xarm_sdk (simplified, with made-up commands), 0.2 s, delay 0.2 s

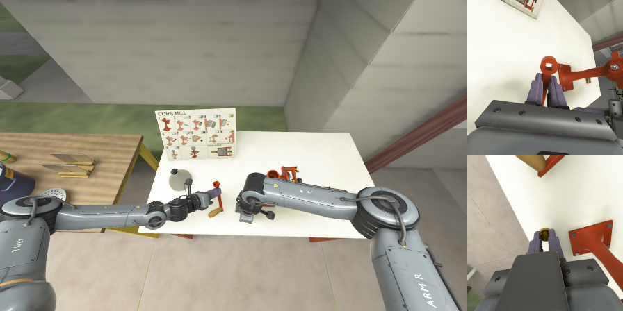R 380 -1 98, 0 4 -100, 100 7 0, 17. L 453 148 104, 66 -49 -56, -11 -80 59, 15. Base. Camera 227 15 831, 52 12 -85, 22 -98 0
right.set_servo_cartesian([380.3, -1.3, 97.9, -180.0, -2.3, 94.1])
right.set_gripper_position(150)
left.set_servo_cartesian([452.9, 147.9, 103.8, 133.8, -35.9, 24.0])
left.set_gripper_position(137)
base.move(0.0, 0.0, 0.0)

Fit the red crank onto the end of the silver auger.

right.set_servo_cartesian([380.2, -1.2, 98.1, -180.0, -2.4, 94.1])
right.set_gripper_position(1)
left.set_servo_cartesian([462.4, 130.7, 113.4, 127.5, -46.7, 16.7])
left.set_gripper_position(4)
base.move(0.1, -0.2, 0.0)
